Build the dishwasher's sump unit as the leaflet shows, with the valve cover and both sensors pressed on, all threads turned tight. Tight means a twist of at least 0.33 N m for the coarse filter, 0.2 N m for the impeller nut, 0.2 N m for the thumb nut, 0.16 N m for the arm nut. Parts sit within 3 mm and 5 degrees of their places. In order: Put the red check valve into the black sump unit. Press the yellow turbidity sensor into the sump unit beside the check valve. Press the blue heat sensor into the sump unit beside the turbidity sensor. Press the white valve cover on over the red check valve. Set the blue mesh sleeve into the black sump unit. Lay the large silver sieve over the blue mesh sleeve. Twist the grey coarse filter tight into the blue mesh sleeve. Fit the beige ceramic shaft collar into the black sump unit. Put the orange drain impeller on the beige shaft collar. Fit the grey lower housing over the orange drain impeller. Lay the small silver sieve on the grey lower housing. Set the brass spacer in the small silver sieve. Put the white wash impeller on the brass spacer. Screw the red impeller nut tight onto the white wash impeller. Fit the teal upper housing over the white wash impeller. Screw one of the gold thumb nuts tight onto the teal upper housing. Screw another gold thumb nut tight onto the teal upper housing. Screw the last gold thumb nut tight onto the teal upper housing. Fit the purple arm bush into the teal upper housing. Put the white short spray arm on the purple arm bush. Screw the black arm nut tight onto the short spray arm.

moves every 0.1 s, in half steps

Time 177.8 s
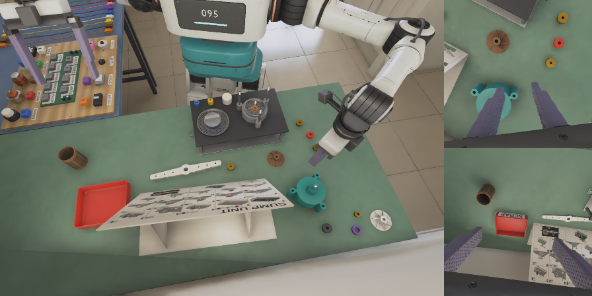C564 R398615358505588452599500512128e360591447 L570664321497600504573500568050e616608378

L566540424494518497496
L566540424494518497500
L566538427496520496496
L566540427497520497500
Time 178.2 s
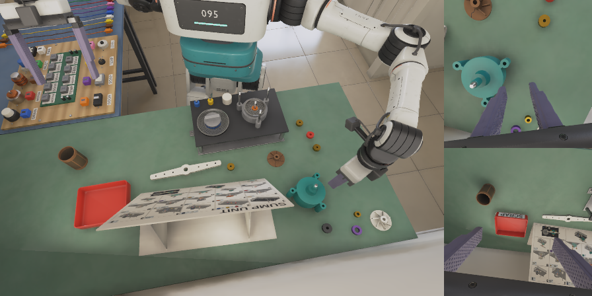C564 R398615358505588452599500512128e360591447 L584673305498600503582500557042e612610374

L564540426496520499496
L560538430494518497500
L553532437494516497500
L541526451497512497500
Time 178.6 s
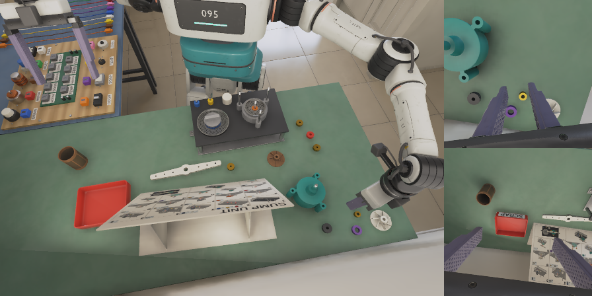C564 R398615358505588452599500512128e360591447 L597681291499600501589501545038e604612365

L530518465497508497500
L514510480
hold
L500500497
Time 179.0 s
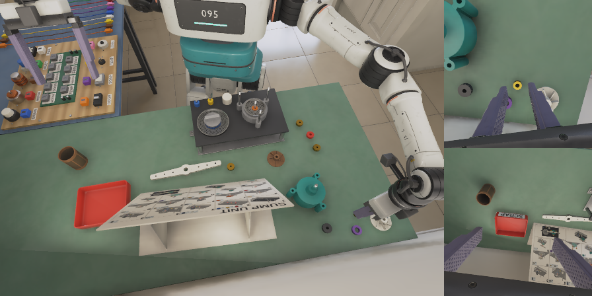C564 R398615358505588452599500512128e360591447 L601683286500600500591500542038e599613361

hold
L499504499
L499522499
L499540496
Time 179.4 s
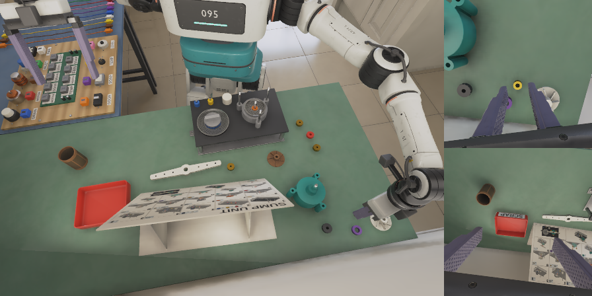C564 R398615358505588452599500512128e360591447 L601685286500600500591500542038e598614361

L499546496
L499542499
L500524500
hold
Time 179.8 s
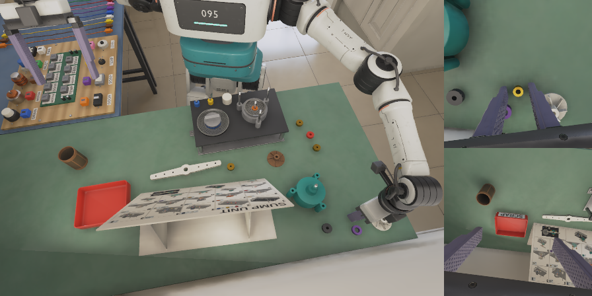C564 R398615358505588452599500512128e360591447 L601693286500600500591500542038e597618360

hold
L500500500500502500463
hold
L500500500500500500500
hold
